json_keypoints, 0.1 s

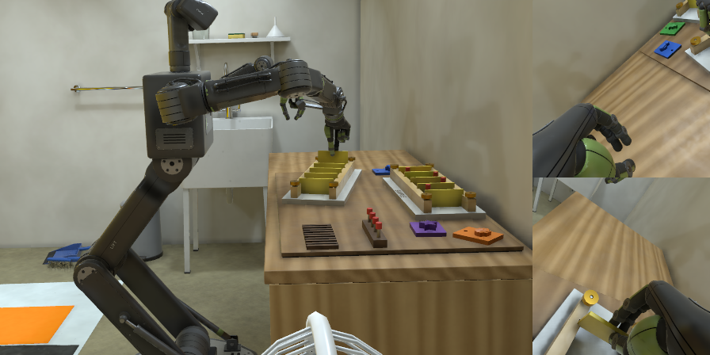R 493 145 100, 1 5 -100, 27 96 5, 1, tips 15 37 124, 24 53 126, 6 54 125, -10 43 56, -22 41 51. L 368 463 184, 0 0 -100, -100 8 0, 16, tips 15 -31 124, 24 -62 125, 6 -62 125, -10 -40 66, -21 -39 59. Base. Camera 309 -1868 445, -2 98 -21, 100 1 -3
{"right": {"points": [491.6, 138.9, 220.0, 489.8, 134.3, 99.6, 495.5, 154.9, 100.6], "thumb": [15.1, 36.6, 123.8], "index": [24.3, 52.7, 125.8], "middle": [6.4, 53.5, 125.4], "ring": [-9.7, 43.4, 55.7], "little": [-21.7, 41.4, 51.3]}, "left": {"points": [368.1, 463.2, 304.3, 349.7, 464.7, 184.4, 385.7, 461.7, 184.3], "thumb": [14.8, -31.0, 124.3], "index": [24.0, -61.9, 124.8], "middle": [6.3, -62.4, 125.0], "ring": [-9.7, -39.9, 66.4], "little": [-21.4, -39.2, 59.3]}, "base": [0.0, 0.0, 0.000]}

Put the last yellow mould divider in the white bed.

{"right": {"points": [491.4, 139.2, 211.8, 489.8, 135.2, 91.5, 495.2, 154.5, 92.4], "thumb": [16.7, 47.6, 120.1], "index": [22.6, 46.7, 123.6], "middle": [5.9, 48.1, 122.8], "ring": [-9.8, 43.7, 55.4], "little": [-20.9, 40.6, 52.0]}, "left": {"points": [368.1, 463.0, 304.3, 349.8, 464.6, 184.4, 385.8, 461.6, 184.3], "thumb": [14.7, -31.0, 124.3], "middle": [6.2, -61.8, 125.2], "ring": [-9.7, -39.9, 66.7], "little": [-21.3, -39.3, 59.3]}}
